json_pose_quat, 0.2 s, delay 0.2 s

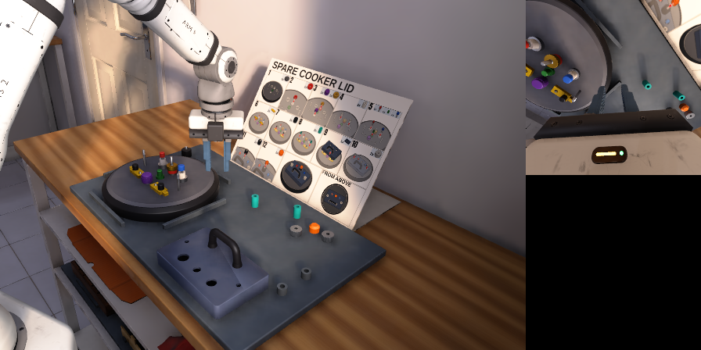R 614 -55 105, 0 1 -100, 46 -89 -1, 29. Base. Camera -113 -517 557, 79 38 -48, 45 -89 3
{"arm": {"position": [0.614, -0.055, 0.105], "rotation": [0.004, -0.971, -0.239, -0.003], "gripper": 0.029}, "base": [0.000, 0.000, 0.000]}

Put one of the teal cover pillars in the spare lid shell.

{"arm": {"position": [0.631, -0.136, 0.079], "rotation": [0.002, -0.972, -0.234, -0.001]}}
